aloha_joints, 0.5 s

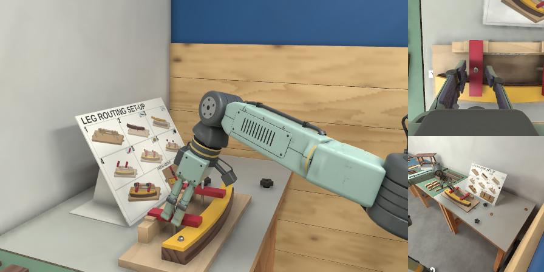R joints -63 94 78 111 -85 -81 -33, 768 37 82, 36 -10 -93, -26 -96 0, 41. Torso joints 618. Base. Camera 655 761 424, 8 -97 -23, -100 -9 2
[-1.101, 1.633, 1.369, 1.935, -1.489, -1.415, -0.583, 0.34, 0.618, 0.000, 0.000, 0.000]

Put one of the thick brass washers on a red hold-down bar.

[-1.068, 1.712, 1.284, 1.910, -1.582, -1.467, -0.583, 0.38, 0.618, 0.000, 0.000, 0.000]
